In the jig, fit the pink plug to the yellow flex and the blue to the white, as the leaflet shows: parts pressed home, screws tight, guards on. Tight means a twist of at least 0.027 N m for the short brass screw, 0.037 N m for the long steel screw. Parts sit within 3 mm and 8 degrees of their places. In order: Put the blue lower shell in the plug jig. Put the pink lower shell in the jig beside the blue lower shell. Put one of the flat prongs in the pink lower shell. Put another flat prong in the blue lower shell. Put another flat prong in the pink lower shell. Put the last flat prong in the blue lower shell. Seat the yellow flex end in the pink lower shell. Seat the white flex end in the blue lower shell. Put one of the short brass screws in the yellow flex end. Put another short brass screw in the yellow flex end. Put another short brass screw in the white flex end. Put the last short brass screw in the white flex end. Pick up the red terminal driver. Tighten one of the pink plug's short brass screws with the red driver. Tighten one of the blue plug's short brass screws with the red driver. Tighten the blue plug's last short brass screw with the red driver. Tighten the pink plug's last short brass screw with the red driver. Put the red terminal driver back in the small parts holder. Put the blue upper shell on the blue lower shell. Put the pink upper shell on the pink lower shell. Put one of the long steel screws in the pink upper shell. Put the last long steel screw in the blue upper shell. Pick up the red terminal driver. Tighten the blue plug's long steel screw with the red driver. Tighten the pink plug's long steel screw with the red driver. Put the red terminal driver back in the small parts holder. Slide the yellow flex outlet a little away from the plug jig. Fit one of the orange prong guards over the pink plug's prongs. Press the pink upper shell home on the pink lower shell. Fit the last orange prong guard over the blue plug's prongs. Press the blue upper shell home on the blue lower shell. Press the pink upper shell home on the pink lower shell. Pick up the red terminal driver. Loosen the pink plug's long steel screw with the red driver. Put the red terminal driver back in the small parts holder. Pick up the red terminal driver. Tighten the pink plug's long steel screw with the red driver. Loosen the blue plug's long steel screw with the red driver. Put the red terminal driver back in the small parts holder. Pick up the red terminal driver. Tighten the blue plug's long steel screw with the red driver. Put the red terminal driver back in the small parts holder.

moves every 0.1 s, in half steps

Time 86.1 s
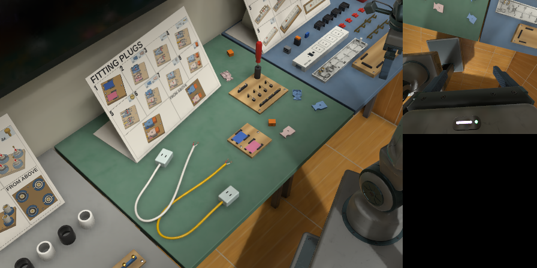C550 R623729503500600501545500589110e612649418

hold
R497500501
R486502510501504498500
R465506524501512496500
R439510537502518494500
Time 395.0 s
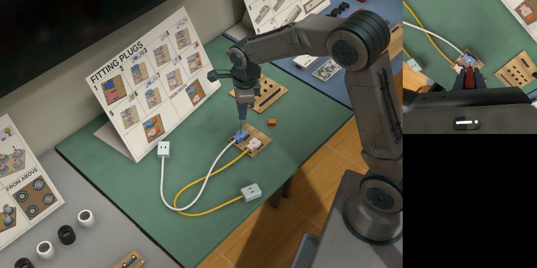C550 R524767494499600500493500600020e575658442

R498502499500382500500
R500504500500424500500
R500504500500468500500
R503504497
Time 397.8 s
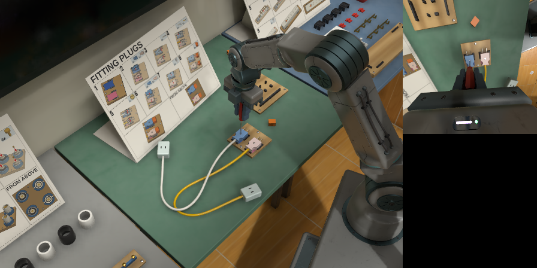C550 R524767493499600501567501426020e562661430

R500492500500442500500
R502494501500400500500
R502498501500378500500
R502500501500374500500
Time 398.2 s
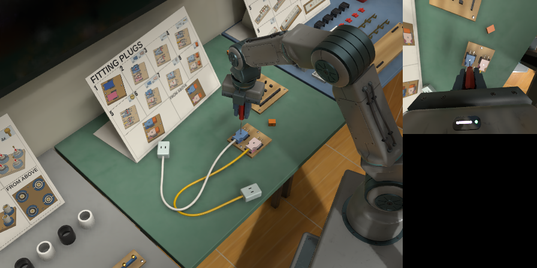C550 R524767493499600501596501474020e566660433

R502500501500374500500
R500500500500374500500
R500498500500374500500
R499498502500374500500
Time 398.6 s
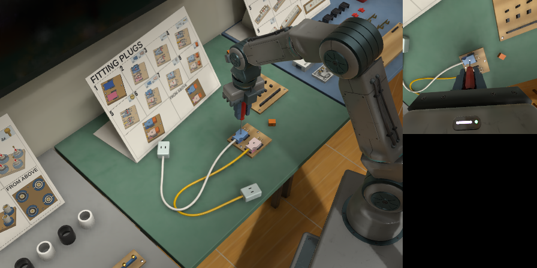C550 R524767493499600501581500559020e571658437

R499500502500374500500
R499500502500374500500
R500500500500374500500
R500500500500374500500
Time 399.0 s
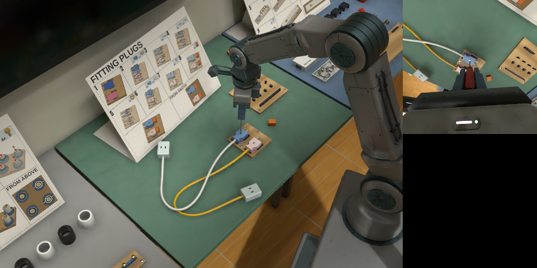C550 R524767494499600500505500600020e574658441

R499502502500374500500
R499502502500382500500
R500504500500424500500
R501504498500470500500
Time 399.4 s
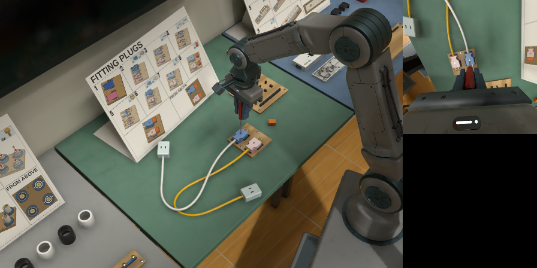C550 R524767494500600500434500575020e576658444

R501504496500494500500
R503502497
R501500498
R499502502500502500500
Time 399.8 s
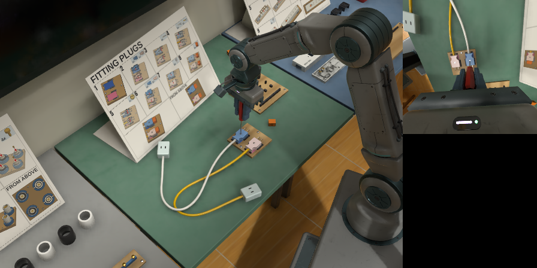C550 R524768494499600500432499573020e576658444

R499502502500510500500
R500502500500518500500
R500502500500514500500
hold
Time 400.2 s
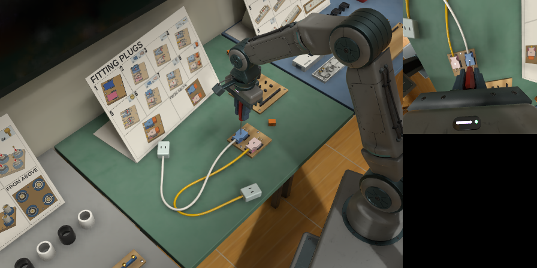C550 R524768494499600500438499579020e576658444

hold
R500502500500550500500
R500502500500600500500
R500502500500626500500
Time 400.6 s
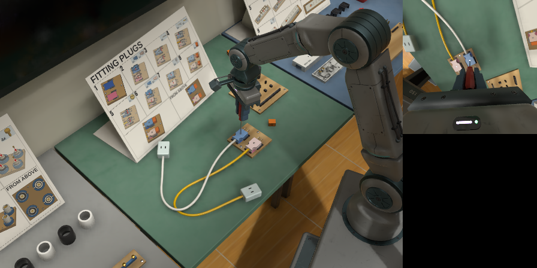C550 R524768494499600500467499595020e575658442

R500502500500628500500
R500502500500628500500
R500502500500626500500e476504477
R500502500500626500500
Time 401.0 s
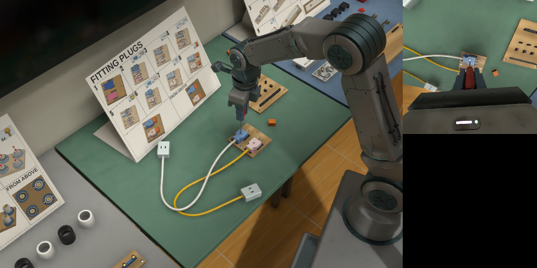C550 R524768494499600501554500584020e571659439

R500502500500626500500
R500502500500628500500
R500502500500628500500
R498502499500626500500
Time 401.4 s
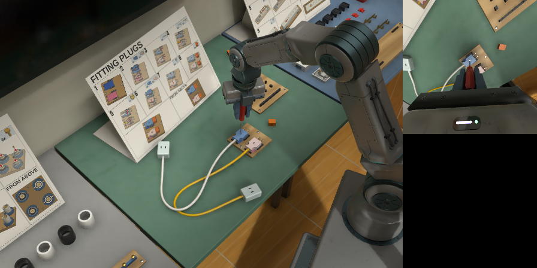C550 R524768493499600501599501510020e567659434

R500502500500626500500
R500502500500628500500
R500502500500620500500
R500502500500576500500
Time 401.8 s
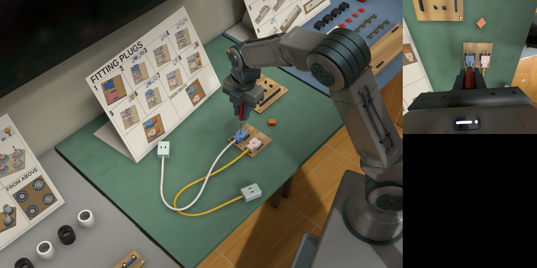C550 R524768493499600501578501437020e563661430

R500502500500530500500
R500502500500508500500
hold
hold
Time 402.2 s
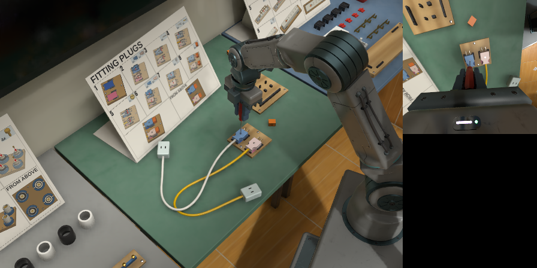C550 R524768493499600501561501421021e562661429

R500502500500488500500
R500500500500478500500
R500494500500482500500
R500488500500486500500
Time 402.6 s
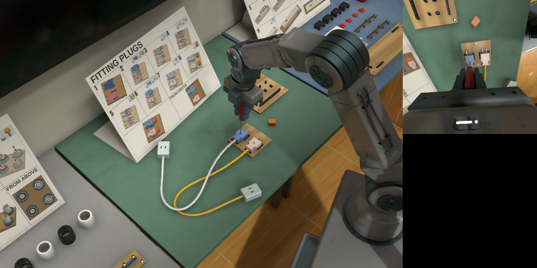C550 R524767493500600501569501427020e563661430

R503488499500456500500
R505492497500416500500
R508494496500394500500
R509494492500390500500
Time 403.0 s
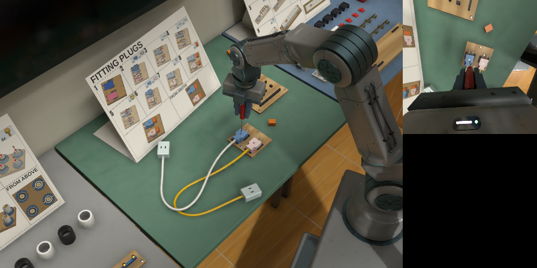C550 R524765493499600501595501469020e567659432

R513496487500390500500
R515496486501390498500
R516496484501392498500
R516498484498392499500
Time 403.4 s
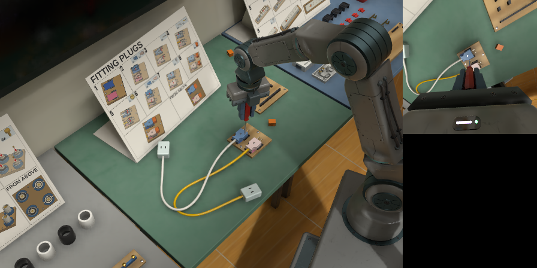C550 R527765490499600501590500544020e574656433

R518500485498390499500
R520500485500390500500
R518502483500390500500
R516502484500390500500
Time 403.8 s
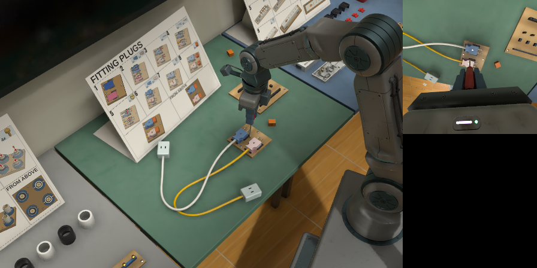C550 R530765487499600501542500591020e579655434

R513504487500390500500
R509502490500392500500
R509504492500392500500
R506504496500398500500
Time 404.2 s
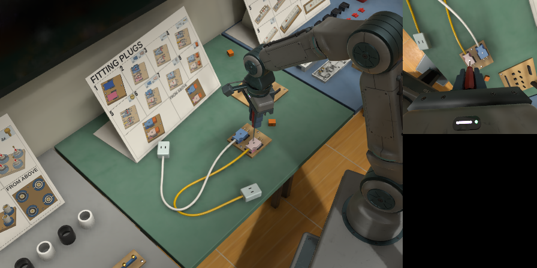C550 R533766484499600500457500590020e583654435

R503504499500432500500
hold
hold
R501500498500500500500
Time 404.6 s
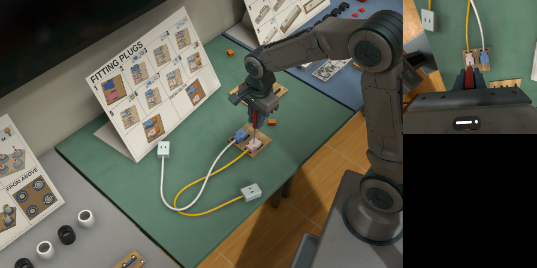C550 R533766484499600500432500574020e583654435

hold
hold
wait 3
R499500502500496500500
R499502504500492500500
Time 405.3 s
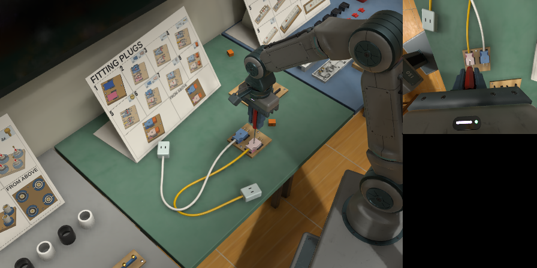C550 R533766484499600500432500573020e583654435

R499504502
R500504500
R503504497
R504502495
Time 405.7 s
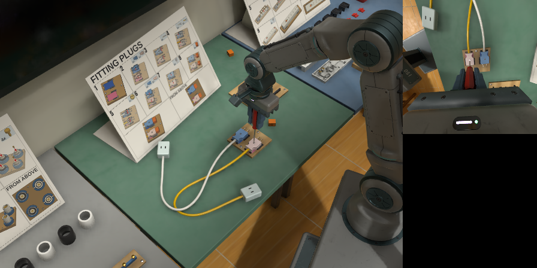C550 R533767484499600500430500571020e583654436

R501502498
R497502501
R497502501499508497500
R500502500500518500500
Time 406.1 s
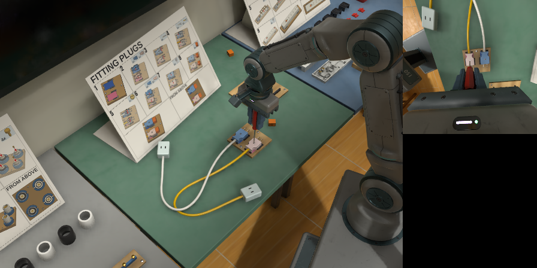C550 R533767484500600500430500571020e582654436

hold
R502502501500506500500
hold
hold
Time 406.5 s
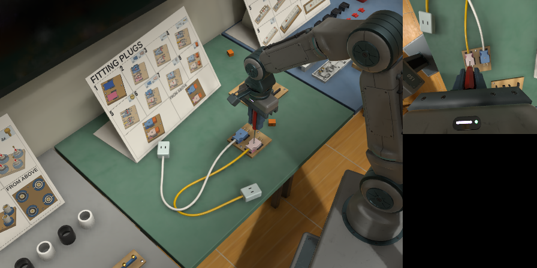C550 R533767484500600500436500577020e582654436

R500502500500546500500
R500502500500594500500
R500502500500616500500e486502485
R500502500500618500500
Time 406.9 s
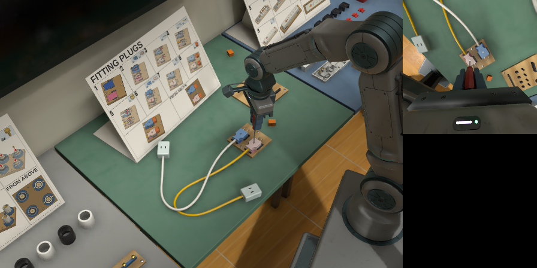C550 R533767484499600500472500596020e581654434

R500502500500620500500
R500502500500620500500
R500502500500620500500
R500502500500618500500
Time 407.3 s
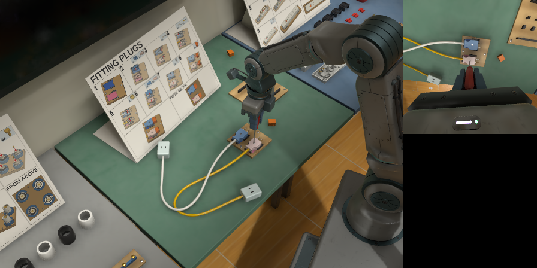C550 R533767484499600501561500579020e579654432

R500502500500618500500
R500502500500620500500
R500502500500620500500
R500502500500620500500
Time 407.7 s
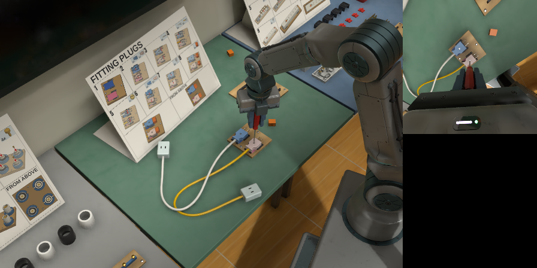C550 R533767484499600501600501508020e577655429

R500502500500618500500
R500502500500618500500
R500502500500618500500
R500502500500610500500
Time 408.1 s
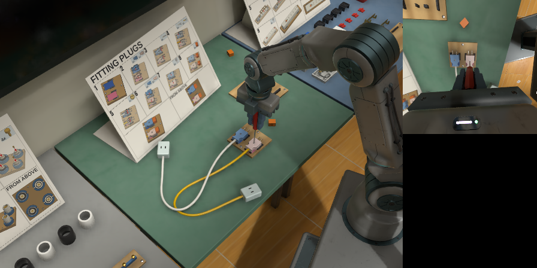C550 R533767484500600501573501431020e574655427

R500498500500564500500
R500494500500506500500
R502492501500442500500
R502494501500400500500
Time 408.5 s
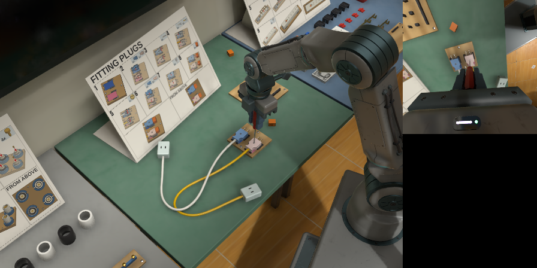C550 R533766484500600501565501424020e574655426

R500498500500378500500
R500500500500374500500
R502500501500374500500
R502500501500374500500
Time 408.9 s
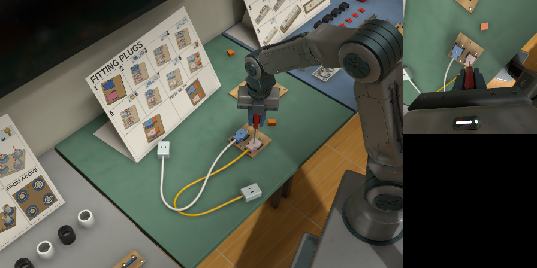C550 R533766484499600501600501501020e578654429

R499500502500374500500
R497500501500374500500
R499498502500374500500
R500498500500374500500
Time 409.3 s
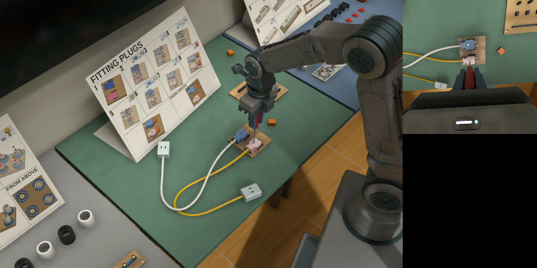C550 R533766484499600501562500579020e580654432

R500500500500374500500
R500500500500374500500
R499502502500374500500
R499502502500382500500
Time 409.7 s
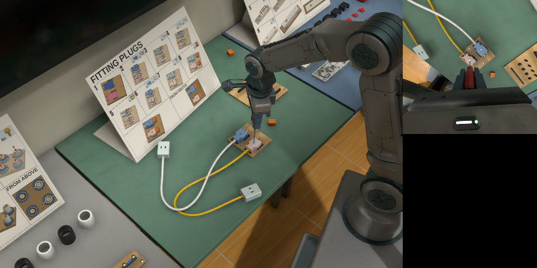C550 R533766484499600500488500599020e582654434

R498504499500424500500e495502503
R501504498500468500500
R501504496
R503502497
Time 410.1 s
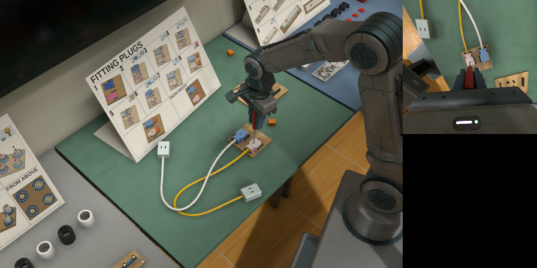C550 R533767484499600500445500584020e581654434

R501500498
R499500502500502500500
R499502502498510499500
R500502500500518500500
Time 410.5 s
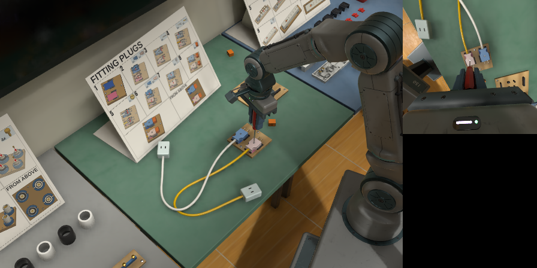C550 R533767484499600500448500585020e581654435

R500502500500514500500
hold
R500502500
hold
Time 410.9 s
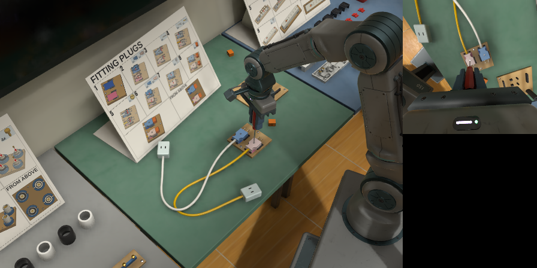C550 R533767484499600500453500588020e581654434

R500502500502508501500
R500502500500550500500
R500502500500596500500
R500502500500620500500
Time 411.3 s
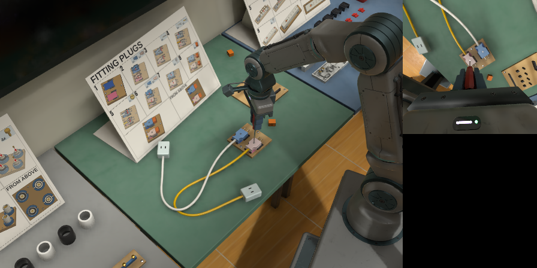C550 R533767484499600500485500599020e581654433

R500502500500626500500
R500502500500628500500
R500502500500628500500
R500502500500628500500
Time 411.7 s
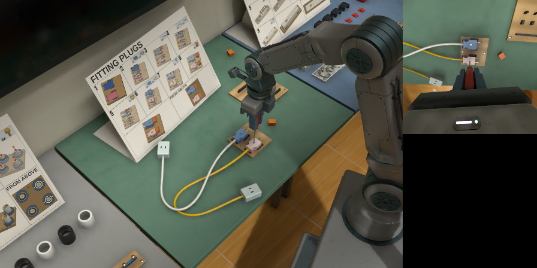C550 R533767484499600500559500581020e579654431

R500502500500628500500
R500502500500628500500
R500502500500628500500
R500502500500626500500
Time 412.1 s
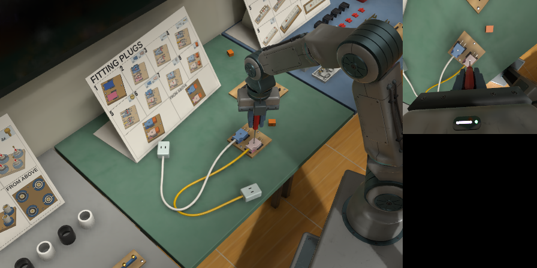C550 R533767484499600501600501493020e576655429

R499502502500626500500
R500502500500626500500
R500502500500618500500e476506477
R500498500
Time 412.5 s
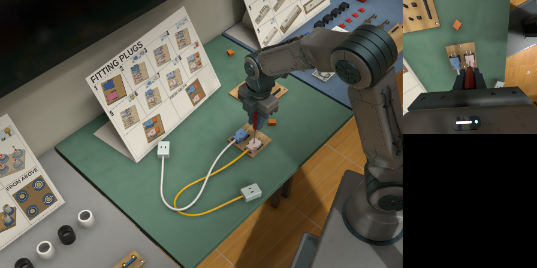C550 R533767484499600500559501419020e573656425

R500494500501506498500
R502492501500442500500
R500494500500400500500
R500498500500378500500
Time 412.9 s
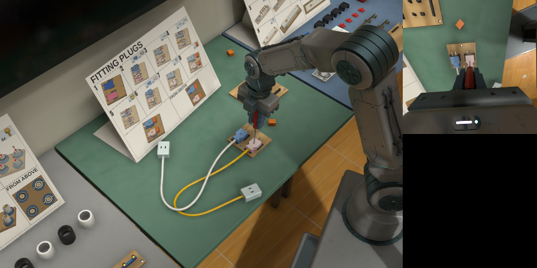C550 R533766484500600501579501439020e574655426

R500500500500374500500
R502500501500374500500
R502500501500374500500
R500500500500374500500
